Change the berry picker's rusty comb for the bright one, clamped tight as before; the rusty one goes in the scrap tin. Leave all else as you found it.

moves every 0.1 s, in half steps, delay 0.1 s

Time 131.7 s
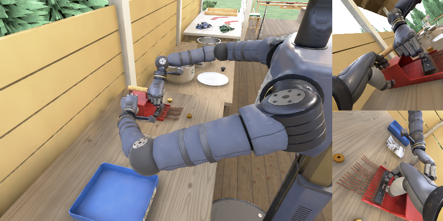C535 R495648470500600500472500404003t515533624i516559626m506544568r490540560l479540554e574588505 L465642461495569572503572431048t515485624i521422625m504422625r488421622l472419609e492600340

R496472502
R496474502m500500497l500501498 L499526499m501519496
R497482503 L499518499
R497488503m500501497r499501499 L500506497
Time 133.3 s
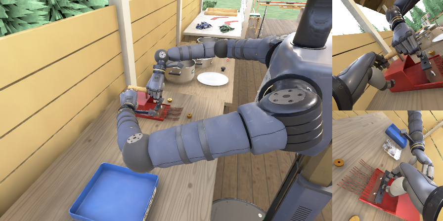C535 R494641470500600500472500404004t515533624i516559626m507545563r490542556l478542551e575585506 L465636460495572569504569428048t515485624i521422625m504422625r488421622l472419609e489594338

hold
R504498498
hold
R503498500
hold
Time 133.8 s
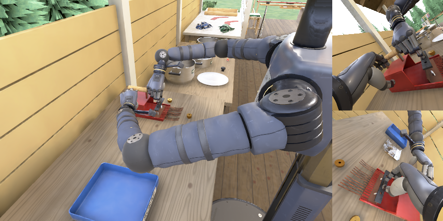C535 R495640470500600500472500404004t515533624i516559626m507545563r490542556l478542551e575585506 L465636460495572569504569428048t515485624i521422625m504422625r488421622l472419609e489594338

hold
R509500511500502500500e510492507 L498496496t500498500i500501500m500501500r500502500l500501500
R519498526500506500500e525490515 L497490492t500490500i500510500m500510500r500510500l500509500
R532498545500510500500e540492521 L497484486t500488500i500512500m500512500r500512500l500511500
R543498562500516500500 L501482482499496499500t500489500i500512500m500512500r500512500l500511500
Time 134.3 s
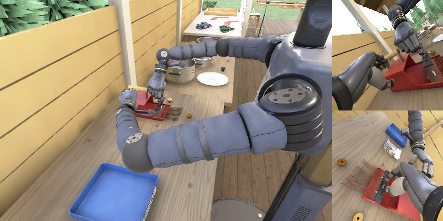C535 R497640474500600500469500405004t515533624i516559626m507545563r490542556l478542551e580583509 L465635459495572569504570428037t515479624i521427625m504427625r488427622l472424609e488592336

R551496574500518500500 L516484482494484497500t500496500i500504500m500501500r500505500
R554496580500518500500 L536486487488472495500t500497499i500502500m500501500r500505500l500506500
R553496576500518500500 L553490489483462495500t500499500i500503500m500503500
R549498570499518499500 L562492492480454495500t500497500i500504500m500505500e548594495
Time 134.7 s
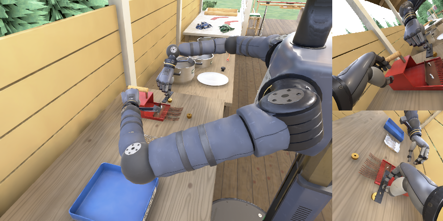C535 R508639491500600500456500410004t515533624i516559626m507545563r490542556l478542551e595582515 L470631455487576563518565426023t515472624i521435625m504433625r488436622l472434609e492602329

R547496568499516499500e553484513 L567496502480448492500m500505500e552588532
R545498569500516500500 L566502517480442489500t500499500i500501500m500501500e554576574
R541498562500516500500 L565508533480438487500t500499500m500501500e557560615
R532500545501512499500 L564512551481434485500t500497500i500501500m500501500e567540649
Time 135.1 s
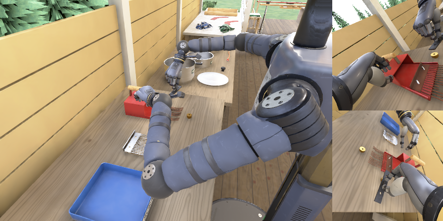C535 R518639506500600500445500417004t515533624i516559626m507545563r490542556l478542551e606579517 L484632456472586542551551431017t515470624i521438625m504438625r488438622l472435609e504618343

R520498529501506499500t502512496r500501499 L556518560482436487500t500498500m500501500e571520656
R508500515500502500500 L543528556485446486500t500497500i500502500m500501500e556492634
R503500506500502500500 L526536546490460490500t499500500i500499500e531472596
L501540531493476496500i500499500e511470556
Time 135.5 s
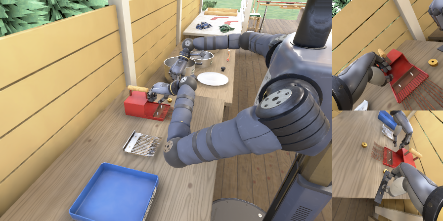C535 R522639512500600500441500419004t515533624i516559626m507545563r490543556l478542551e609579517 L494637467469593519582536455013t515467624i521439625m504439625r488438622l472435609e515618371

L489546517497488497500t500501500m500499500e498478526
L486544509e490484507
L490538505e489486500
L494532500e490492499
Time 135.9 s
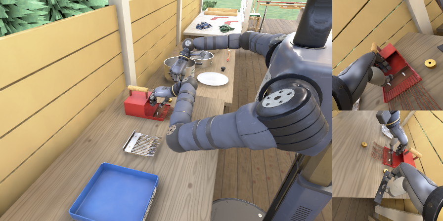C535 R522639512500600500441500419004t515533624i516559626m507545563r490543556l478542551e609578517 L492646471469594514586534462014t515468624i521438625m504438625r488438622l472435609e514614374

L497524500e494494500
L500516500e494494500
L500508500e493490502
L500504500e493490502
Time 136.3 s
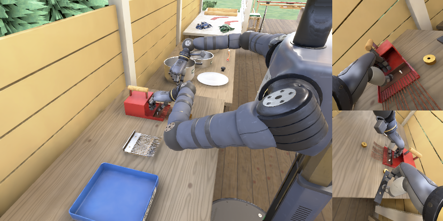C535 R522639512500600500441500419004t515533624i516559626m507545563r490543556l478542551e609578517 L492651471469594514586534462014t515467624i521438625m504438625r488438622l472435609e512612374

Le493492502
hold
Lt499502501
L499502499
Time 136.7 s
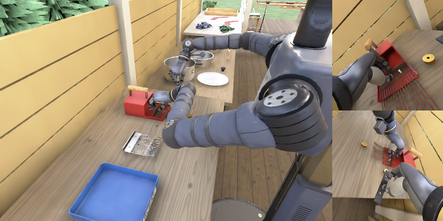C535 R522639512500600500441500419004t515533624i516559626m507545563r490543556l478542551e609579517 L492651471469594514586534462013t515466624i521438625m504438625r488438622l472435609e512611375

Lt499503501
hold
Lt500504501
hold
Lt500497500i500505500m500505500r500505500l500506500
Lt500496500
Lt500496500i500505500m500505500r500506500l500506500
